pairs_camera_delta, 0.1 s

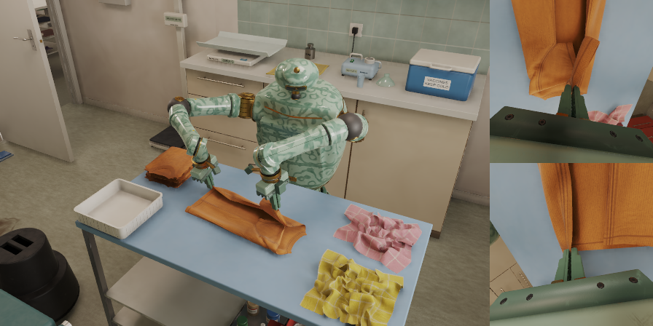R -137 86 1694, 18 70 69, -52 66 -53, 3. L 107 144 1458, 17 80 58, 71 -51 49, 3. Base. Camera 1001, -2 -85 -52

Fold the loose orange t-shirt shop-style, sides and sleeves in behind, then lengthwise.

R: position x=-4 y=+4 z=-2 rotation rx=+1.5 ry=+0.4 rz=-0.7 grip=+1 | L: position x=-10 y=+17 z=-5 rotation rx=+0.6 ry=+3.2 rz=+1.6 grip=-1 | base forward=+0 left=+0 turn_left=+0.0
